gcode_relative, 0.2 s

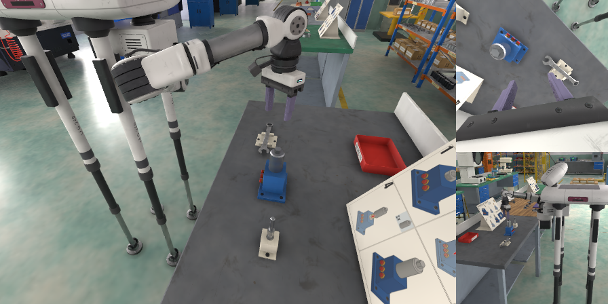R 639 -164 209, 0 1 -100, -75 67 1, 64. Base. Camera 636 -769 520, -19 77 -61, 97 22 -3

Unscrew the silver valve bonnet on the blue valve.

G91 G1 X8.1 Y-45.4 Z-2.7 A-0.2 B0.4 C-6.7 S63.9
